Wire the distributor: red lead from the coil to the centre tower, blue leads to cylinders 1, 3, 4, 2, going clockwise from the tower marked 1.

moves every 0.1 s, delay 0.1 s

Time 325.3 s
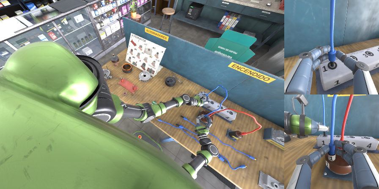C563 R624687294552502585585490448009t500487645i512513646m488513646e538657198 L638681338583517553551511415011t500517644i512490646m488487648e506646291

L499507500
L499508500
L499508500
L499508499
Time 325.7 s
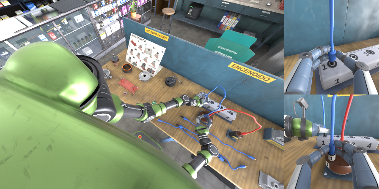C563 R624687294552502585585490448009t500487645i512513646m488513646e538657198 L638683338583517553551511415011t500517644i512490646m488487648e506645291

L498508499
L499509499
L499509499
L499510499
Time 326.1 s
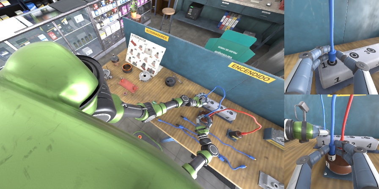C563 R624687294552502585585490448009t500487645i512513646m488513646e538657198 L638685338583517553551511415011t500517644i512490646m488487648e507645292

L498510499
L498511499
L498513499
L498513499
